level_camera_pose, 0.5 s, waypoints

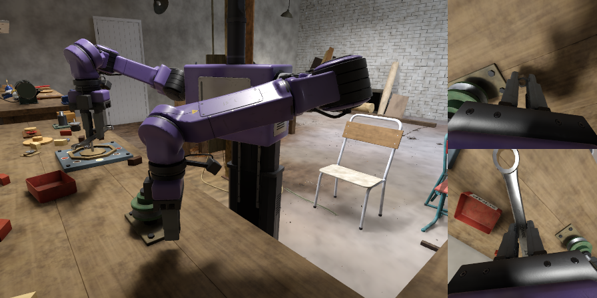R -371 198 767, 0 100 0, 100 0 3, 19. L -106 328 483, 0 100 1, 7 1 -100, 18. Base. Camera 379, 0 30 95, 100 1 0
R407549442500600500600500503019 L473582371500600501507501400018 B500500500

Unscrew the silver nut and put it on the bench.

R407549442500600500600500503001 L475592369500600500474500403000
